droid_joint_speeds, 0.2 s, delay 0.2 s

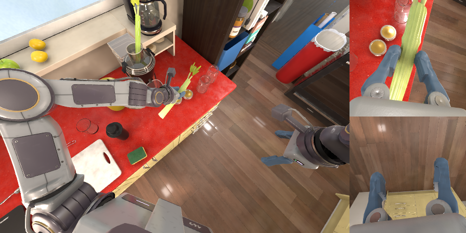R joints 168 29 42 107 70 -57 80, 337 -218 432, 8 5 -100, 95 -31 7, 72. L joints 132 26 40 110 21 15 145, 505 97 290, 69 -34 -64, -43 -90 2, 21. Torso joints 662. Base. Camera 213 18 759, 34 12 -93, 33 -94 0

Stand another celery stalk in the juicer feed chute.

[0.00, 0.00, 0.00, 0.00, 0.00, 0.00, 0.00, 0.00, 0.34, 0.51, -0.09, 0.01, -0.19, 0.06, -0.33, 0.84, 0.000, 0.000, 0.000, 0.00]
